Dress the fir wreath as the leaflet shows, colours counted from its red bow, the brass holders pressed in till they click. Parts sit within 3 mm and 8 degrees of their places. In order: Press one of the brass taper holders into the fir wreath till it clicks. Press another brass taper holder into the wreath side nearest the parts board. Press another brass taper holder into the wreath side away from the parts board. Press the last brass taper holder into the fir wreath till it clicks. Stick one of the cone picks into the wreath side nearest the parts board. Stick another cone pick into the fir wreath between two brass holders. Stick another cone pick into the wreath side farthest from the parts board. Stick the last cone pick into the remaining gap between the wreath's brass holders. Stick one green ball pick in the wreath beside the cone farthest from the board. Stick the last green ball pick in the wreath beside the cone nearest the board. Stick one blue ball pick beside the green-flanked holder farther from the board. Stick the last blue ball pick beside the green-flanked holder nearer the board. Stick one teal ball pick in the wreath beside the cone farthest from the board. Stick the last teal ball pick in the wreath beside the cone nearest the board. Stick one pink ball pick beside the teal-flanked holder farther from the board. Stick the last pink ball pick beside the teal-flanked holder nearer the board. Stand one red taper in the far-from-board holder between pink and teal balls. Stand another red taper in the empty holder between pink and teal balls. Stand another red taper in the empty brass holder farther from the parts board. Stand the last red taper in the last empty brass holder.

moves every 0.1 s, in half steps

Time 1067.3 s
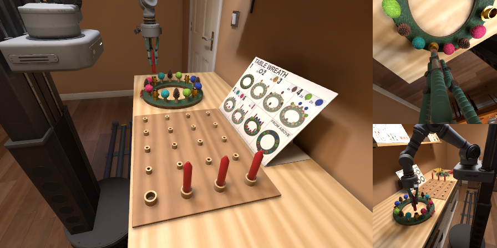C534 R450569516500600500536500407021e425453484

hold
R498506500
R496516501
R494528501
R496534501
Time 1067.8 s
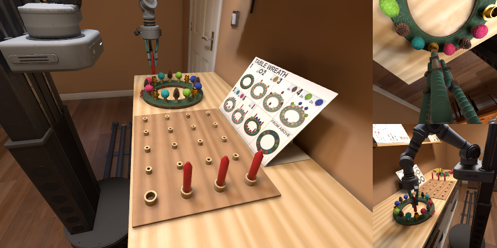C534 R449573516500600500536500407021e426455485

R498530502
R500522500
R500520500
R498522500
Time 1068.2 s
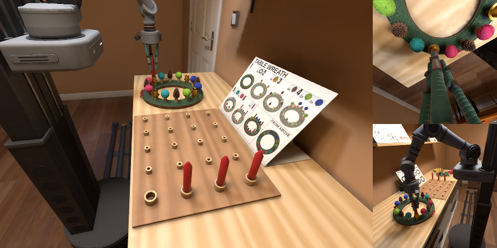C534 R449578517500600500536500407021e427459487

R500520500
R500518500
hold
hold
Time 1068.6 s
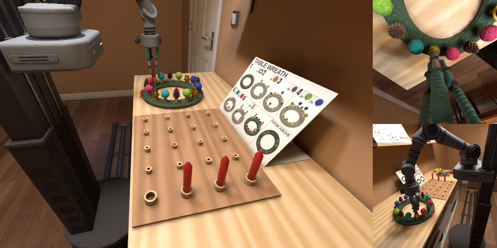C534 R449582517500600500536500407021e428461488

hold
R500500500500500500517
hold
hold
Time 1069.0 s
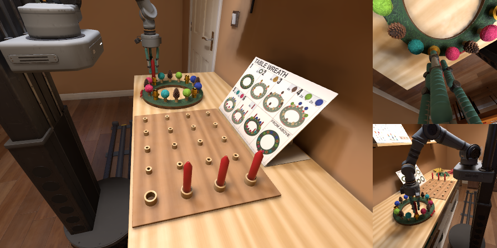C534 R449582517500600500536500407032e428461488

hold
hold
hold
R500494500
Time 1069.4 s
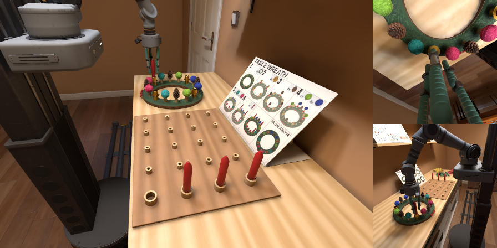C534 R449582516500600500536500407038e428461488

R500482500
R500460500
R500432500
R501412492
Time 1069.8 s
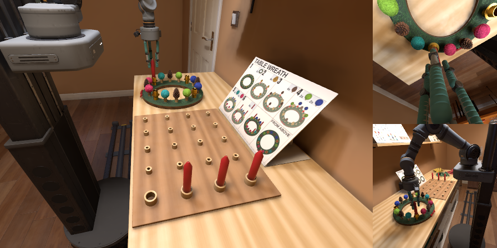C534 R449573517500600501536500407038e426455485

R506404477
R512420449498500502503
R523450419
R528480397e505466438
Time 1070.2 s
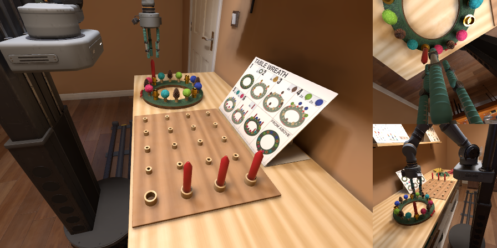C534 R453556504500600501536500407041e424442474

R529494391
R527498391
R529500387
R530500387
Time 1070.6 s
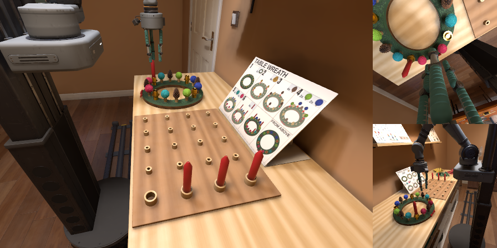C534 R459556480500600501536501407041e428437461

R527500389
R527500389
R527500391
R529500389e521496445
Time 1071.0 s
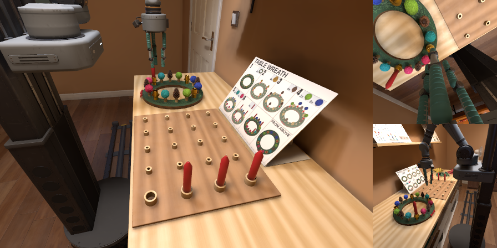C534 R465556457500600501536501407041e433433449

R529500389
R527498389
R529500389
R529500389
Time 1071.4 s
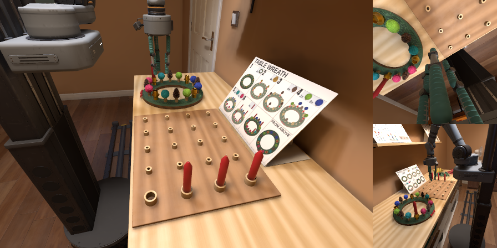C534 R471555436500600501536501407041e439433437

R528500387
R528498387
R527500389
R529500391
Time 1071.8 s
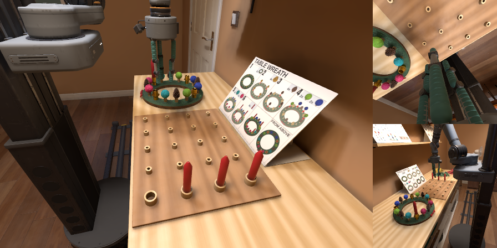C534 R478555409500600501536501407041e446434423

R529500391e525516441
R527498389
R525498391
R527500389
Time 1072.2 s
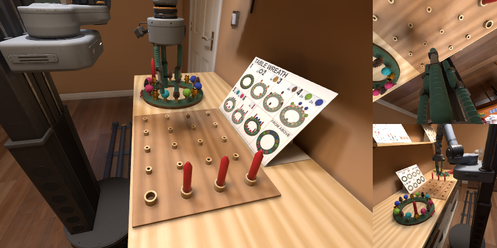C534 R485555386500600501536501407041e453437410

R529500391
R529500391
R527500391
R527498389
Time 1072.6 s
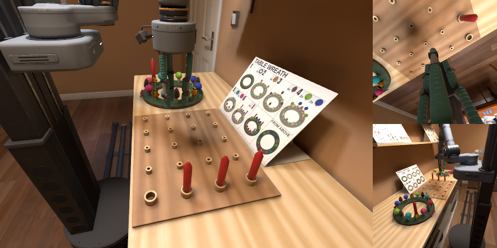C534 R492555362500600501536501407041e461441395

R527498391
R527500391
R527500391
R527510393
